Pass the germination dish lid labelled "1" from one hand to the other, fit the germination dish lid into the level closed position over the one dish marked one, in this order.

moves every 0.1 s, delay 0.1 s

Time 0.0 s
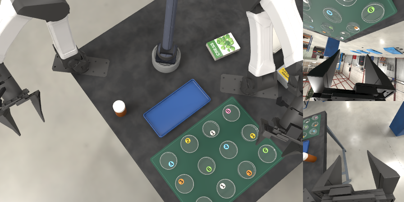C572 R412715300540564434416496445075 L582713279462563432588500452075

hold
L499497490501495499500
L496492473501487498500
L486492456502482498500
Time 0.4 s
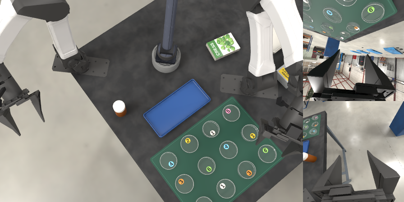C572 R412715300540564434416496445075 L582713279462563432587500452075

L474494441501480497500
L464499435499481497500
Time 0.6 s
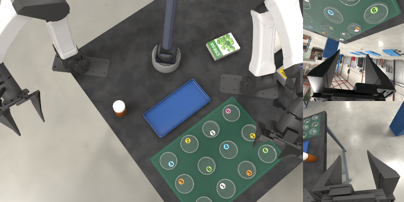C572 R412715300540564434416496445075 L579714277464566434588502453075

L457508436500484497500
L457518443501487498500
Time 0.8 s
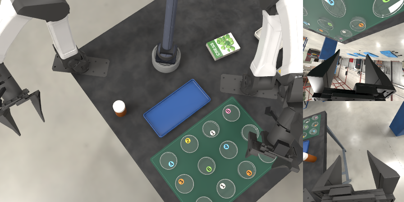C572 R413715300540564434416496445075 L572715269468569435590501457075

L461524450501490498500
L469529462501493498500
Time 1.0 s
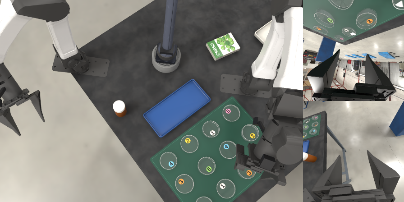C572 R413715300540564434416496445075 L565719263472572437592501460075

L478533476502496499500
L486529487502498499500
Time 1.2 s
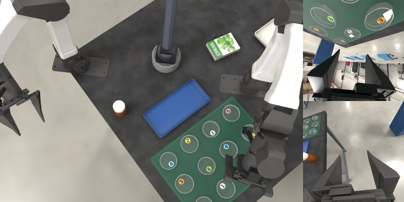C572 R412715300540564434416496445075 L559724258474575439592501462075

L492522495502499499500
L496514499
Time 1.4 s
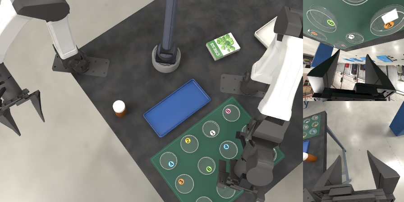C572 R412715300540564434416496445075 L557730256475577441593501462075

L498510501501500500500
L499508502
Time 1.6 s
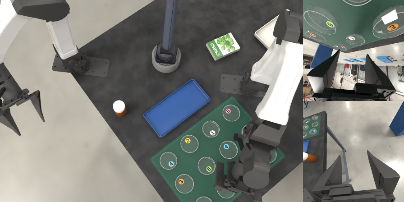C572 R412715300540564434416496445075 L556731255475577441593501462075

hold
hold
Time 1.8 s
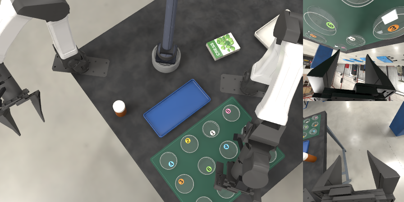C572 R412715300540564434416496445075 L556732255475577441593501462075

L499510497499500499500
L498516492497502499500
L498522490
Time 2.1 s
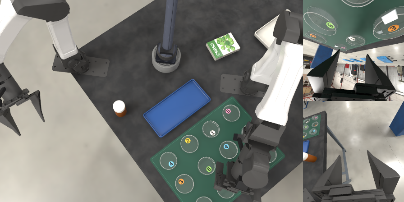C572 R412715300540564434416496445075 L556732255475577441593501462075

L498526492
L499525496
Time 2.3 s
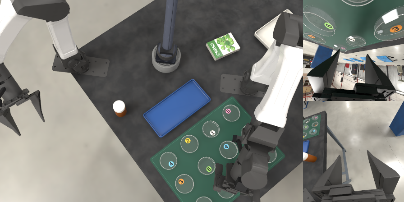C572 R412715300540564434416496445075 L555734254475576440592500462075

L501521498499501498500
L502517501
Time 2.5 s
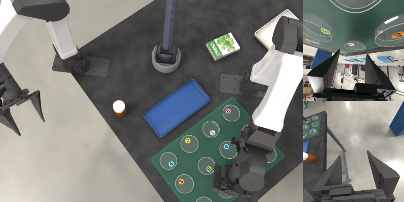C572 R412715300540564434416496445075 L555738254475577441592500461075

L502514502500501498500
L502512503
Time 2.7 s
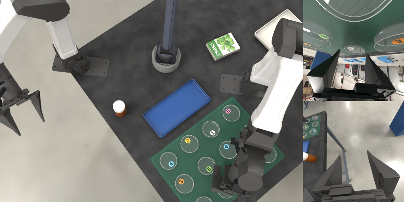C572 R412715300540564434416496445075 L555740254475577441592500461075

L501510502501500498500
hold
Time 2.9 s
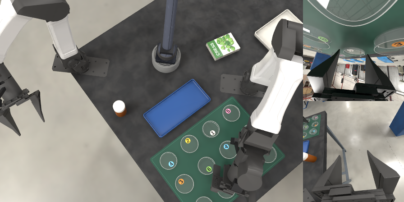C572 R412715300540564434416496445075 L556741254475577441592500461075

hold
L501508501501500498480
hold
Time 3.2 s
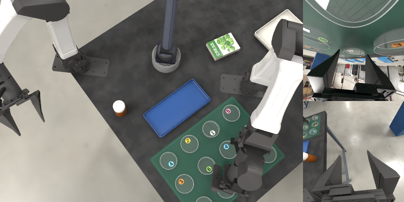C572 R412715300540564434416496445075 L556741254475577441592499461075

hold
hold
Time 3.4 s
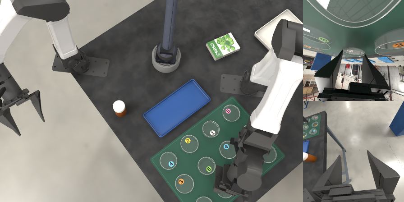C572 R412715300540564434416496445075 L555741254475577441592500461057

R501498499499499501500 L502504503502500499500
R505493497493497505500 L499490510506499502500
R510486494486495510500 L495476517510497506500
R517479491480494514500 L493467520516494511500
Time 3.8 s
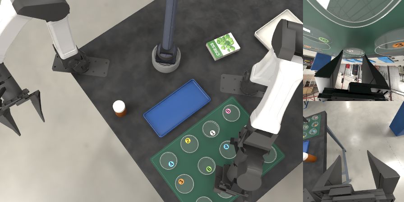C572 R413715299540564434417496445075 L555741254475577441592500461057

R524473489475492517500 L491462519519491516500
R527469488473492517500 L490467517521489519500
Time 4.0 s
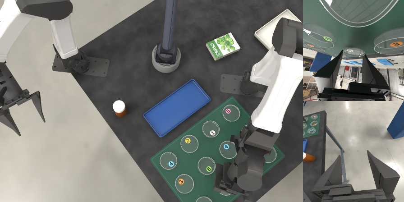C572 R414713299538562431418488443075 L555739257474580445593504462057

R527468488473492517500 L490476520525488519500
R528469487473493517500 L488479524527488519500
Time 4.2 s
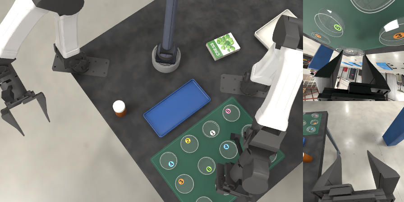C572 R419709298536557426423474442075 L554732256470580448593513467057

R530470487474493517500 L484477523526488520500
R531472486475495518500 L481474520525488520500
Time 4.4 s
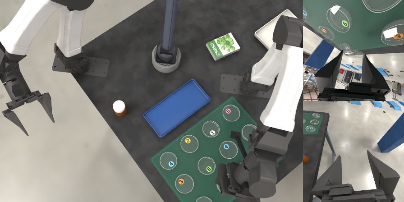C572 R423705296534552422428461443075 L553728258466582454593523473057

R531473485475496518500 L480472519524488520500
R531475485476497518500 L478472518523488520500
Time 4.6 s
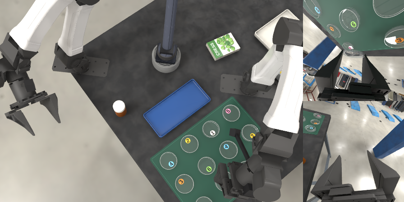C572 R429702295534545418435448445075 L551725260461583460592533480057

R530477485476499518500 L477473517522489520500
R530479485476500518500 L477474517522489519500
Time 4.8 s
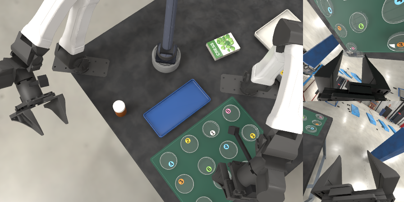C572 R435699294535538414442437448075 L548720261456583465590542488057

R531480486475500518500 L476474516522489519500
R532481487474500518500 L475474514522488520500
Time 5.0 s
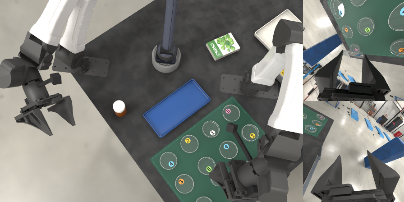C572 R441696293535532412450427453075 L545717263451582470586550495057

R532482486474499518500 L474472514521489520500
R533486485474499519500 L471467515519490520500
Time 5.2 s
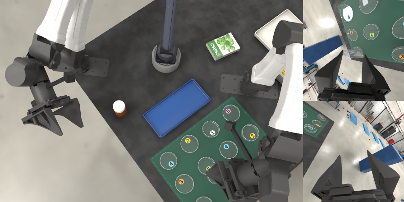C572 R448695292536526410458419460075 L542714265446580474582557504057

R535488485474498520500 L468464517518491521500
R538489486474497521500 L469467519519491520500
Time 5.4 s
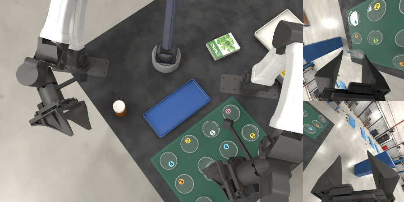C572 R454693290538519409465412467075 L539710267441578478577562512057

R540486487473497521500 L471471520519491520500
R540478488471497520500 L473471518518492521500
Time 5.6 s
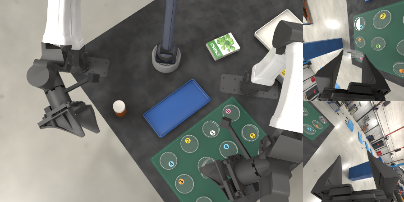C572 R461693289541514410474407474075 L535707268436574481571567520057

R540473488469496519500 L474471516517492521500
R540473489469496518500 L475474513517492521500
